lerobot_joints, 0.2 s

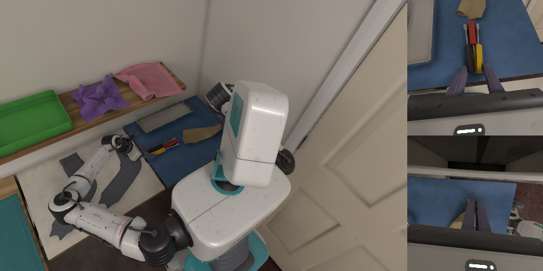R joints 118 -17 135 98 -119 -52 33, 458 -384 45, 0 -5 -100, -100 5 -1, 4. L joints 77 36 -91 84 -70 52 -51, 520 34 22, 3 -62 -78, -100 -4 -1, 42. Torso joints 294. Base. Camera -114 309 1020, 45 -44 -77, -58 -80 12
{"right_j1.pos": 118.5, "right_j2.pos": -17.4, "right_j3.pos": 134.8, "right_j4.pos": 98.3, "right_j5.pos": -118.9, "right_j6.pos": -52.2, "right_j7.pos": 32.6, "right_grip.pos": 3, "left_j1.pos": 77.2, "left_j2.pos": 35.8, "left_j3.pos": -91.5, "left_j4.pos": 84.3, "left_j5.pos": -70.3, "left_j6.pos": 51.7, "left_j7.pos": -51.0, "left_grip.pos": 33, "t1.pos": 293.5, "forward.pos": 0.0, "left.pos": 0.0, "turn_left.pos": 0.0}

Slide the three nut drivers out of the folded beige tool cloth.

{"right_j1.pos": 118.5, "right_j2.pos": -17.5, "right_j3.pos": 134.7, "right_j4.pos": 98.2, "right_j5.pos": -118.9, "right_j6.pos": -52.2, "right_j7.pos": 32.7, "right_grip.pos": 4, "left_j1.pos": 77.3, "left_j2.pos": 36.0, "left_j3.pos": -91.8, "left_j4.pos": 84.4, "left_j5.pos": -70.4, "left_j6.pos": 51.9, "left_j7.pos": -50.6, "left_grip.pos": 31, "t1.pos": 293.3, "forward.pos": -0.1, "left.pos": 0.1, "turn_left.pos": 0.0}
